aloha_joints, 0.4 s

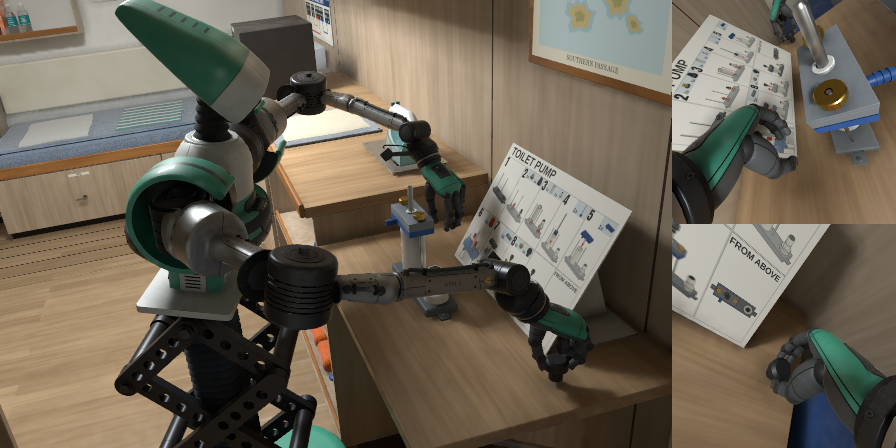R joints 96 46 -102 78 76 -41 25, 659 -231 846, 0 0 -100, 97 26 0, 31, tips 16 23 124, 24 70 125, 5 69 125, -10 41 56, -22 41 51. L joints 119 71 -120 111 104 -42 -19, 494 221 905, 0 0 -100, -63 78 0, 34, tips 16 -22 124, 24 -71 126, 6 -72 126, -10 -40 66, -22 -39 59. Torso joints 223. Base. Camera 434 -1132 1550, -13 90 -42, 99 9 -10
[2.082, 1.239, -2.098, 1.945, 1.816, -0.734, -0.325, 0.36, 0.016, -0.022, 0.124, 0.024, -0.071, 0.126, 0.006, -0.072, 0.126, -0.010, -0.040, 0.066, -0.022, -0.039, 0.059, 1.674, 0.810, -1.788, 1.358, 1.326, -0.709, 0.435, 0.32, 0.016, 0.023, 0.124, 0.024, 0.070, 0.125, 0.005, 0.069, 0.125, -0.010, 0.041, 0.056, -0.022, 0.041, 0.051, 0.223, 0.000, 0.000, 0.000]

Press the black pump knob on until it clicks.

[2.082, 1.239, -2.098, 1.944, 1.817, -0.733, -0.325, 0.36, 0.015, -0.022, 0.124, 0.024, -0.071, 0.126, 0.006, -0.071, 0.126, -0.010, -0.040, 0.065, -0.021, -0.039, 0.059, 1.780, 0.830, -1.784, 1.548, 1.300, -0.816, 0.531, 0.17, 0.019, 0.060, 0.110, 0.021, 0.050, 0.119, 0.005, 0.051, 0.118, -0.010, 0.043, 0.055, -0.021, 0.041, 0.051, 0.223, 0.000, 0.000, 0.000]
